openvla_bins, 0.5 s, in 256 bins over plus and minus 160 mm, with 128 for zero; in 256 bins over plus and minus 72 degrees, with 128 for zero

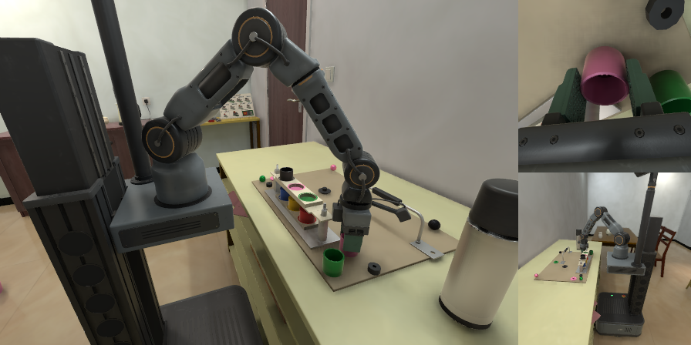R 227 167 579, 3 93 38, -21 37 -90, 45. Base. Camera 1181, -4 -93 -37

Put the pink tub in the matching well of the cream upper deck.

135 65 123 128 117 124 115 128 128 128
